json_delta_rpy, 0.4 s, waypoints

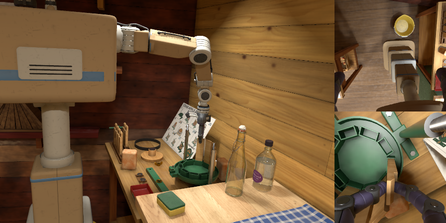R 73 -673 1002, 1 -1 -100, 83 -56 1, 4, tips 0 -10 145, 0 10 146. L 390 123 1493, 0 0 -100, 0 -100 0, 126, tips 0 75 146, 0 -74 147. Base. Camera -1060 -61 1476, 91 -34 -25, -33 -94 6

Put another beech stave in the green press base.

{"right": {"position": {"x": 0.0, "y": -0.1, "z": 0.0}, "rotation": {"roll": 0.2, "pitch": -0.5, "yaw": 0.0}, "grip": 0.08, "thumb": {"thumb_x": 0.0, "thumb_y": -4.6, "thumb_z": 0.3}, "index": {"index_x": 0.0, "index_y": 3.9, "index_z": 0.4}}, "left": {"position": {"x": -0.2, "y": -0.6, "z": 0.4}, "rotation": {"roll": -0.1, "pitch": -0.1, "yaw": 0.0}}, "base": {"forward": 0.0, "left": -0.1, "turn_left": 0.0}}
